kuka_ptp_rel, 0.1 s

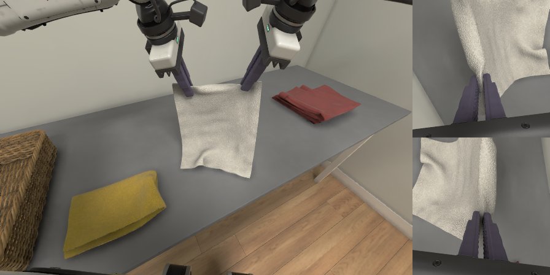R joints 118 26 -98 83 -75 75 -40, 572 -67 1033, 34 23 -91, 93 6 36, 8. L joints 114 33 -93 92 -83 79 -28, 560 101 1013, 37 -18 -91, -93 -6 -37, 10. Torso joints 264. Base. Head 6 46. Camera 150 8 1235, 69 7 -72, 10 -100 0

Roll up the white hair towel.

R: PTP_REL {A1 0.30, A2 -0.25, A3 0.26, A4 -0.91, A5 -0.49, A6 -0.23, A7 -0.63}
R: GRIP(6.7)
L: PTP_REL {A1 0.45, A2 -0.33, A3 0.22, A4 -0.77, A5 -0.58, A6 -0.04, A7 -0.48}
L: GRIP(8.2)
